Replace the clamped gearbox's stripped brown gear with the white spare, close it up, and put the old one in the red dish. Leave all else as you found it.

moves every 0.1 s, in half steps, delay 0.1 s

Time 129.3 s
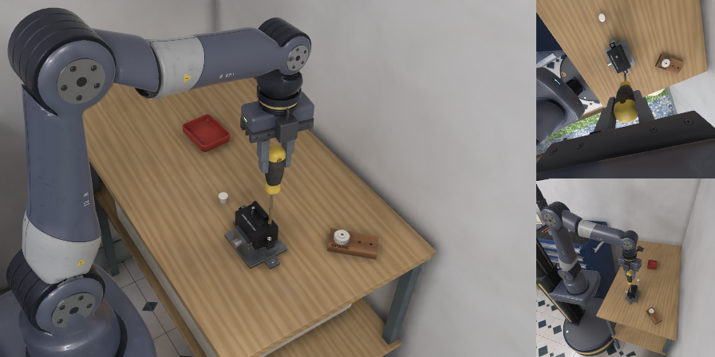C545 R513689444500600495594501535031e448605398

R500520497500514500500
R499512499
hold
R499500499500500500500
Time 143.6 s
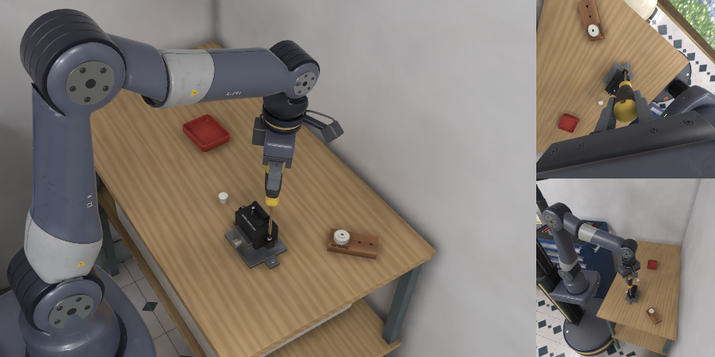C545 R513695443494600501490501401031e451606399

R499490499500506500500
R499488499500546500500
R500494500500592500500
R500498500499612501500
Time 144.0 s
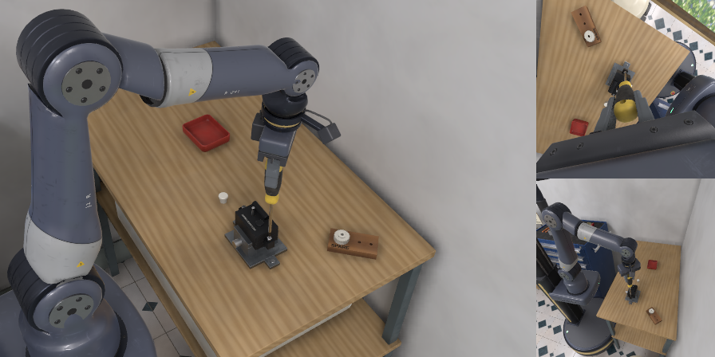C545 R513694443495600503467501406031e450605398

R501500499499616501500
R500498497500616500500
R499498499500618500500
R499498499499616501500
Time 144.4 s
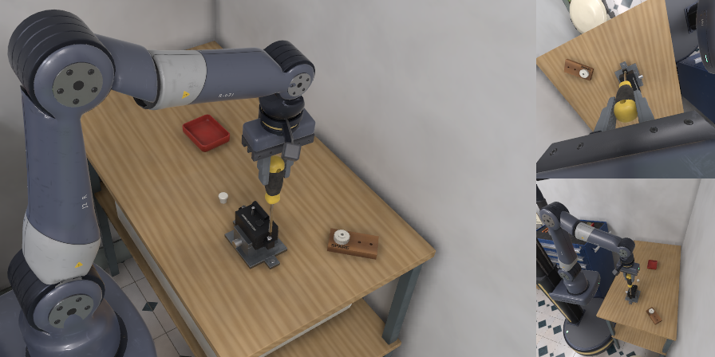C545 R513694443499600506403501475031e448605397

R500500500499618501500
R500500500499616499500
R500500500499616499500
R500498500500616500500
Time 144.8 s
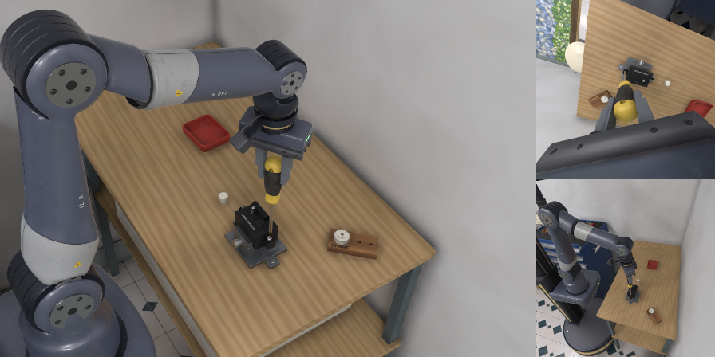C545 R513694443504600504413501549031e447604396

R500498497500616503500
R500498497499618501500
R500500500500616500500
R500500500500616500500
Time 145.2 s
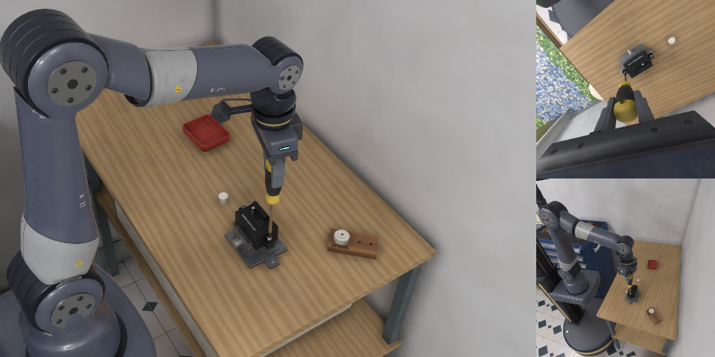C545 R514694443505600500482501598031e447604397

R500498497500616500500
R500498497500616500500
R500500500500616500500
R500500500499618501500
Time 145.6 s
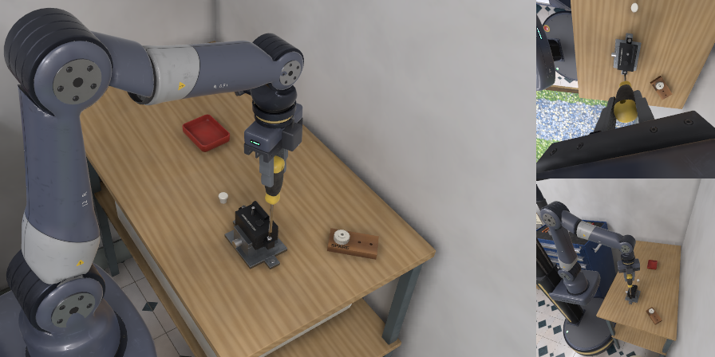C545 R513694443504600497563500578031e448605398

R500498497499618501500
R500498497499616499500
R500500497499610499500
R500508500500570500500
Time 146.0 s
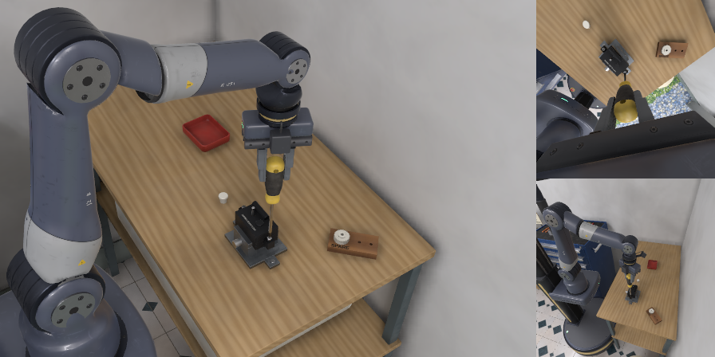C545 R514694443499600494600500492031e450605400

R500514500500516500500
R499510499500456500500
R500504497500408500500
R500504497500386500500
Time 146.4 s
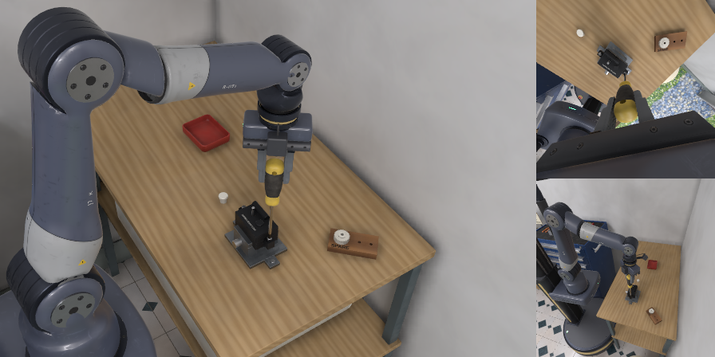C545 R514695443500600495600500505031e451606400

R500504497500382500500
R500504497500382500500
R499504499500380500500
R499504499500380500500
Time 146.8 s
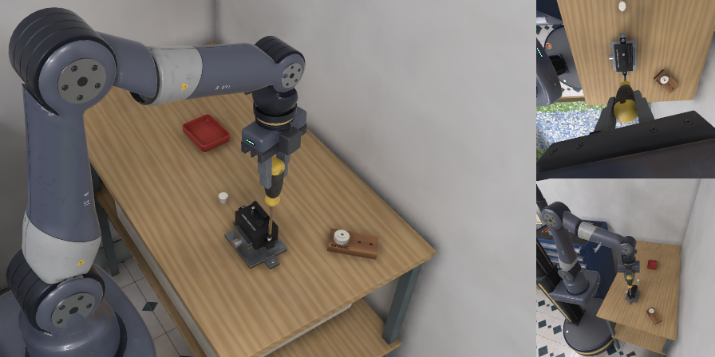C545 R513695443504600497561500579031e449605399

R500504497500382500500
R500504497500380500500
R500504497500382500500
R500504500500382500500
